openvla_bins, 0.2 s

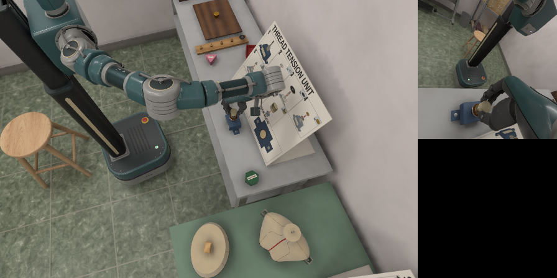R 92 -102 942, 6 44 90, -94 -28 19, 16, tips 16 30 125, 24 60 126, 7 61 125, -10 42 56, -22 41 51. Base. Camera 1690, -5 -45 -89

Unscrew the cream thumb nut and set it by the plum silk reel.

128 128 128 125 113 100 1 128 128 128 128 128 128 128 128 128 128 128 128 128 128 128 128 128 128
